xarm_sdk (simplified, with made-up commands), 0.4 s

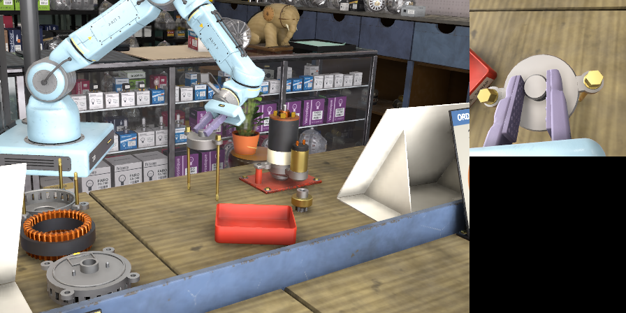R 498 -218 173, -56 -63 -54, -76 65 3, 23. Base. Camera 615 -1600 527, -2 96 -29, 100 3 3
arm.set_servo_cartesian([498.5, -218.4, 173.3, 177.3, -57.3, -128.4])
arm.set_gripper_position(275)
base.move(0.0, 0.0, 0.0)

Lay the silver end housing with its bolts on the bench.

arm.set_servo_cartesian([465.6, -255.4, 166.1, 178.9, -38.4, -130.1])
arm.set_gripper_position(0)
base.move(-0.1, 0.0, 0.0)
